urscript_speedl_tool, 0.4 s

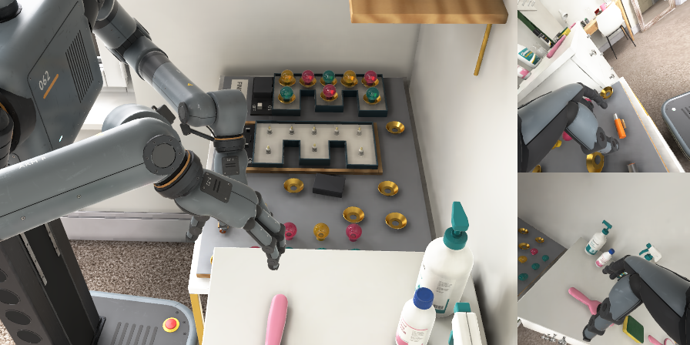R -53 687 540, -1 100 -1, 99 1 -15, 96, tips 17 -13 122, 29 106 123, 6 107 125, -18 107 121. L -94 1005 865, 0 100 1, -9 -1 100, 41, tips 17 -7 124, 27 -85 125, 6 -44 75, -13 -40 67. Camera 1850, -2 72 70, 100 3 0

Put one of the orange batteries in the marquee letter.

speedl(in_tool([0.000, 0.000, 0.000, 0.00, 0.00, 0.00]), a=5) # right
rq_move(0) # right
set_thumb([0.000, 0.000, 0.000]) # right
set_index([0.000, 0.000, 0.000]) # right
set_middle([0.000, 0.000, 0.000]) # right
set_ring([0.000, 0.000, 0.000]) # right
speedl(in_tool([0.004, -0.001, 0.010, 0.00, 0.01, 0.00]), a=5) # left
rq_move(146) # left
set_thumb([0.000, 0.000, 0.000]) # left
set_index([0.000, 0.000, 0.000]) # left
set_middle([0.000, 0.000, 0.000]) # left
set_ring([0.000, 0.000, 0.000]) # left
